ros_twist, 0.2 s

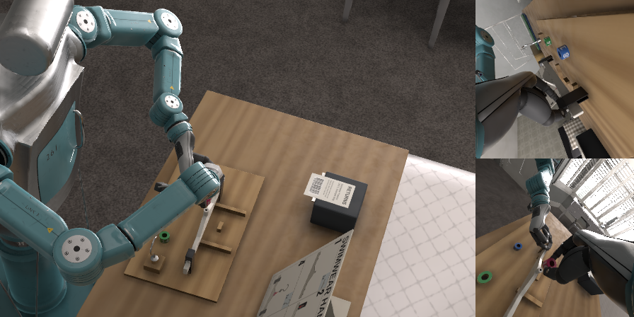R 522 -5 145, 0 5 -100, 1 100 5, 8, tips 17 31 124, 17 63 125, 6 45 62. L 514 114 76, 93 1 -37, 0 100 1, 10, tips 19 -30 124, 19 -64 125, 6 -45 63. Base. Camera 848 -1118 1584, -15 65 -74, 95 29 6

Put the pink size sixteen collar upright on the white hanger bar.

right_twist: {linear: {x: 0.005, y: -0.008, z: -0.060}, angular: {x: 0.59, y: 0.01, z: 0.04}}
right_gripper: {position: 0.000}
right_thumb: {thumb_x: 0.000, thumb_y: 0.000, thumb_z: 0.000}
right_index: {index_x: 0.000, index_y: 0.000, index_z: 0.000}
right_middle: {middle_x: 0.000, middle_y: 0.000, middle_z: 0.000}
left_twist: {linear: {x: 0.001, y: 0.000, z: -0.002}, angular: {x: 0.00, y: 0.00, z: 0.00}}
left_gripper: {position: 0.000}
left_thumb: {thumb_x: 0.000, thumb_y: 0.000, thumb_z: 0.000}
left_index: {index_x: 0.000, index_y: 0.000, index_z: 0.000}
left_middle: {middle_x: 0.000, middle_y: 0.000, middle_z: 0.000}
cmd_vel: {linear: {x: 0.000, y: 0.000}, angular: {z: 0.00}}
